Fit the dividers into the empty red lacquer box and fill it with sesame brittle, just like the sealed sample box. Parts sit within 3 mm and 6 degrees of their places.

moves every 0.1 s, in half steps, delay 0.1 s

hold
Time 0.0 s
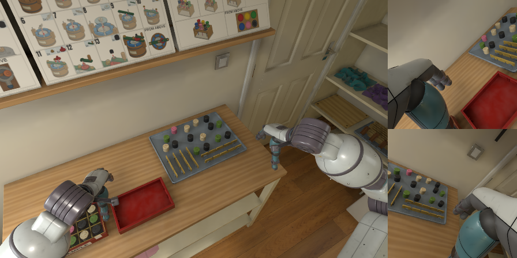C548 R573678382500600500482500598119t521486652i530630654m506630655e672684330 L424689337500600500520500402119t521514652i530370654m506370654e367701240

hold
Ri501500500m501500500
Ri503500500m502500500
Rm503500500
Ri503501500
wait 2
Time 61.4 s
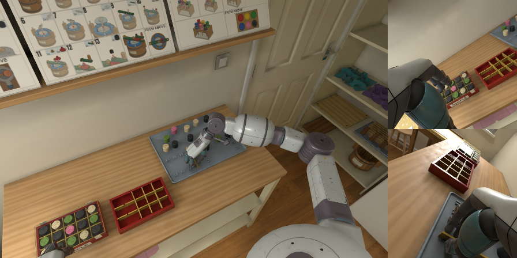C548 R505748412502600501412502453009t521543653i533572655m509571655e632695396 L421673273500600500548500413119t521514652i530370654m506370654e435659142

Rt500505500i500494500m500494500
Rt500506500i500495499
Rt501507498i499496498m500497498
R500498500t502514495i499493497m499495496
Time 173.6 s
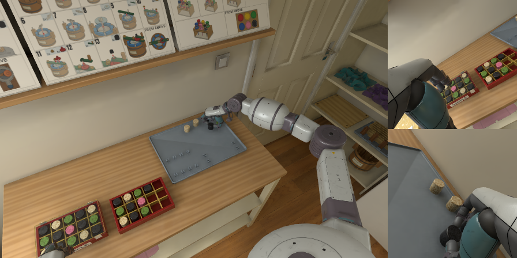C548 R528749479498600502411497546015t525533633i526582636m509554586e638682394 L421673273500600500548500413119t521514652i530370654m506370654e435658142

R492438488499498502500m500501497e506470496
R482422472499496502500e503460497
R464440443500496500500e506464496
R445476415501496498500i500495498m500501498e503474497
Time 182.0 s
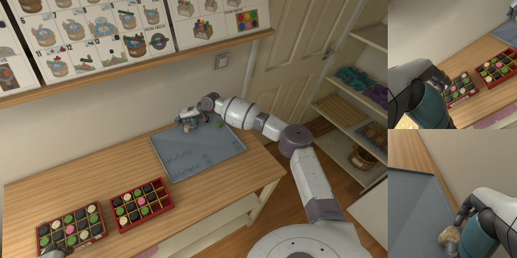C548 R492749474497600502405497530019t524530633i526585635m509554593e607687399 L421673273500600500548500413119t521514652i530370654m506370654e434660142

Rt500503500i501495500
Rt500499500i500499500
Rt500501499i500498499m500500497
Rt500502499m500499496
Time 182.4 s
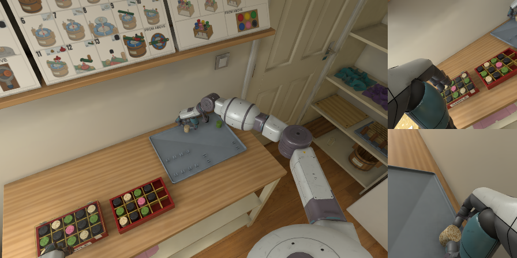C548 R492749474497600502405497530017t524531633i526582635m509554593e607687399 L421673273500600500548500413119t521514652i530370654m506370654e434660142

Rt501504499i501497499
Rm500500496
Ri500496499m500500496
R500498500i500496499m500500496
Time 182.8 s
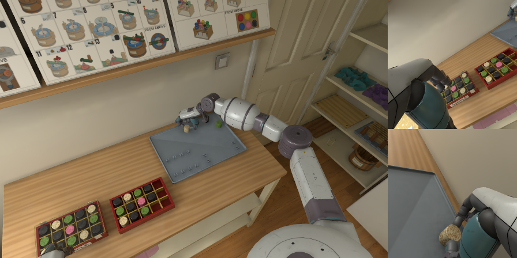C548 R492749474497600502405497530015t525532633i526582635m509554588e607687399 L421673273500600500548500413119t521514652i530370654m506370654e434660142

R500484500t499502499m500500496
R499466497
R495438487m500501497e510464498
R492422468e516452498
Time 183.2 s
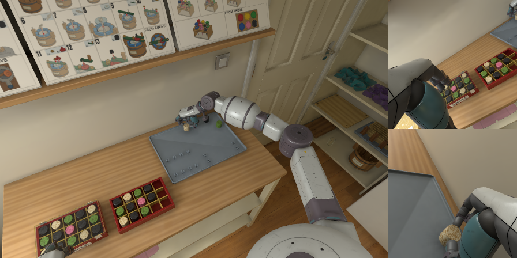C548 R492745474497600502405497530015t524533633i526582635m509554583e608686399 L421673273500600500548500413119t521514652i530370654m506370654e434660142

R483438434e530452496
R475474402
R469496386
R469500386e526474496
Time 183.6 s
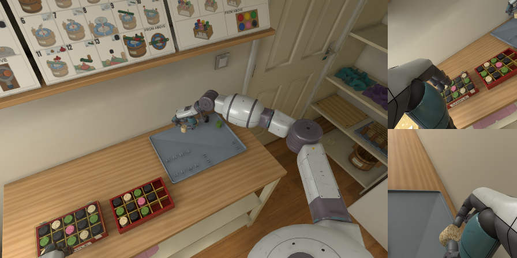C548 R488735459497600502405497530015t524533633i526582635m509555582e613677398 L421673273500600500548500413119t521514652i530370654m506370654e434659142

R467500385e517474496
R470500384e511472496 Le500502500
R470500384e506474496
R468496383e497474497
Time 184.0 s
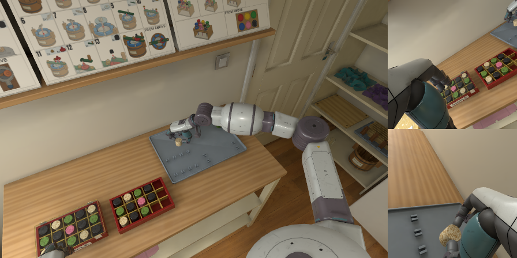C548 R482736436497600502405497530015t524533633i526582635m509555582e617672397 L421673273500600500548500413119t521514652i530370654m506370654e434660143

R471502382e493476497
R470500384e484476497
R467498385e479476497
R468502383e470480498
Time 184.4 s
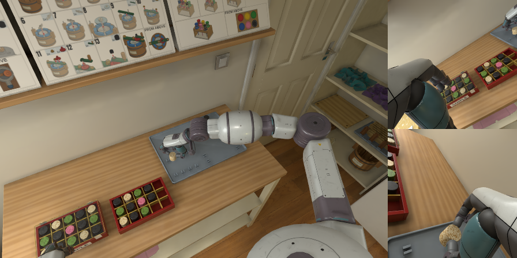C548 R475735412497600502405496530015t524533633i526582635m509555582e615666396 L421673273500600500548500413119t521514652i530370654m506370654e434660142

R469500386e464480497
R471502387e460484498
R468498383e453484497
R468500383e447488496
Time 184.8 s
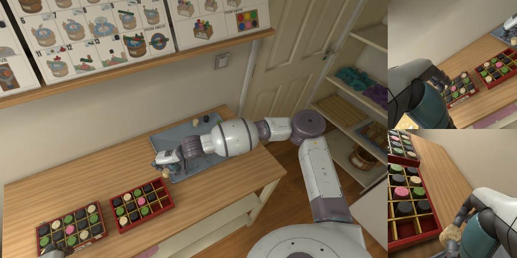C548 R468735389497600502405496530015t524533633i526582635m509555582e608662396 L421673273500600500548500413119t521514652i530370654m506370654e434660142

R470502384e445488496
R471500387e441488494
R473502397e441494494
R477508413498498499500e446500494
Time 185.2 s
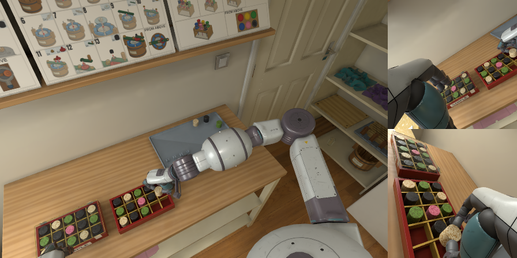C548 R462735365497600502405496530015t524533633i526582635m509555582e597659395 L421673273500600500548500413119t521514652i530370654m506370654e434660142

R485514445e464506497
R492520473e480510500
R499514493499500502500e494504499
Re500504500
